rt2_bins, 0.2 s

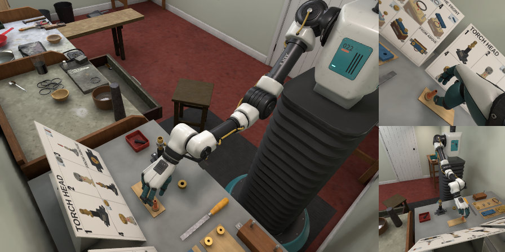R 687 -151 82, 22 4 -97, 96 17 22, 37, tips 15 21 125, 23 73 126, 6 73 125, -10 40 66, -21 39 59. Base. Camera 888 204 828, -47 -52 -71, -78 63 6

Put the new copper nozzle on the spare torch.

0 128 129 128 128 128 128 156 128 128 128 128 128 128 128 128 128 128 128 128 128 128 128 128 128 128
